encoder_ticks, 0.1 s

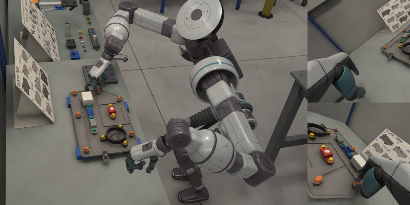R joints 125 44 -85 125 64 -68 49, 658 -10 73, 0 0 -100, 82 58 0, 1, tips 21 41 153, 24 70 155, 9 55 80. L joints -7 72 75 110 86 -85 2, 518 665 194, 1 -1 -100, -100 2 -1, 29, tips 22 -24 153, 22 -92 155, 9 -54 92. Torso joints 281. Base. Camera 717 1616 1348, -17 -75 -64, -98 14 10
3469,2554,1083,3466,2780,1269,2610,1,21,41,153,24,70,155,9,55,80,1970,2867,2899,3303,3032,1079,2071,29,22,-24,153,22,-92,155,9,-54,92,281,0,0,2048

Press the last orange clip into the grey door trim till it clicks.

3462,2556,1068,3467,2764,1281,2614,0,24,64,145,28,48,146,9,56,79,1969,2869,2898,3302,3032,1080,2071,29,21,-24,153,22,-92,154,9,-54,93,280,0,0,2048
